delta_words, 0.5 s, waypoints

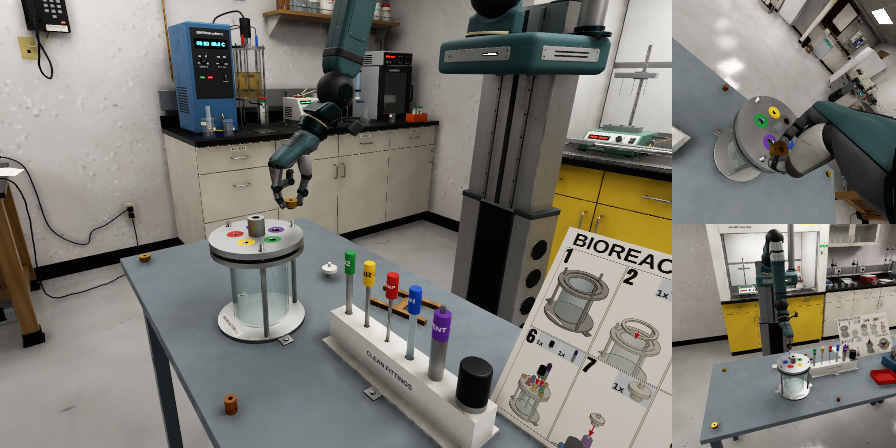R -87 236 763, 0 100 0, -84 0 -55, 11, tips 14 29 125, 15 65 125, 7 45 63. Base. Camera 478, 0 35 94, 100 -1 0

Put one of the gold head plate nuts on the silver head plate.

R right 1 down 28 tipaway 0 close 11t500513497i502488497m500500500
